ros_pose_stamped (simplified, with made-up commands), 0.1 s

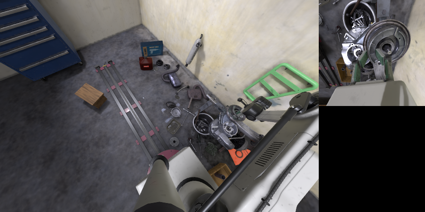R 750 130 473, -1 1 -100, 98 18 0, 24. Base. Camera 12 249 1370, 22 33 -92, 84 -54 0
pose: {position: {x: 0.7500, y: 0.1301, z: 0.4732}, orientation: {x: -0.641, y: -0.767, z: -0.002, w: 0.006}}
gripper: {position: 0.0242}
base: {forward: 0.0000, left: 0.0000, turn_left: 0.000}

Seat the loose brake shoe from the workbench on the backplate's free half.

pose: {position: {x: 0.7481, y: 0.1254, z: 0.4572}, orientation: {x: -0.640, y: -0.768, z: -0.002, w: 0.007}}
gripper: {position: 0.0000}
base: {forward: -0.0001, left: -0.0001, turn_left: 0.000}
